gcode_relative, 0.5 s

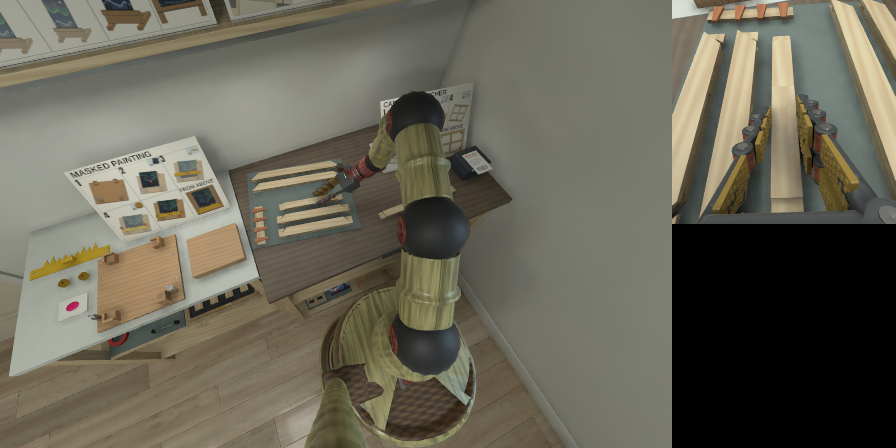R 630 108 39, 0 79 -61, 100 -1 -1, 29. Base. Camera 43 176 913, 46 -11 -88, -22 -98 0

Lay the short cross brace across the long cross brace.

G91 G1 X-6.9 Y-22.4 Z35.6 A0.0 B-0.2 C-4.0 S18.3
